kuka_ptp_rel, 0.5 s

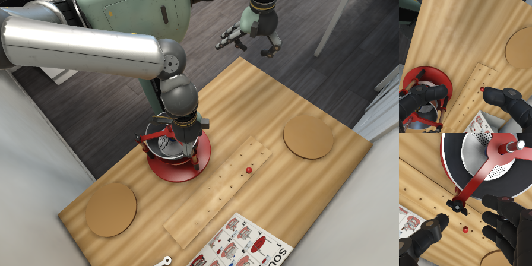R joints 127 9 -115 100 -65 32 26, 487 -3 246, -1 0 -100, -90 43 1, 42, tips 0 -31 145, 23 29 147, 0 29 146, -23 29 147. L joints 159 54 -121 136 -84 46 29, 344 260 353, 0 0 -100, 71 70 0, 40, tips 0 29 129, 23 -102 129, 0 -28 130, -23 -102 129. Torso joints 779. Base. Camera 766 -39 873, -42 10 -90, 37 93 -7

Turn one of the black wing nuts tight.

R: PTP_REL {A1 -1.39, A2 1.58, A3 2.20, A4 7.30, A5 0.54, A6 -4.41, A7 5.95}
R: GRIP(41.5)
L: PTP_REL {A1 -0.05, A2 -0.04, A3 -0.02, A4 -0.06, A5 0.02, A6 -0.03, A7 -0.03}
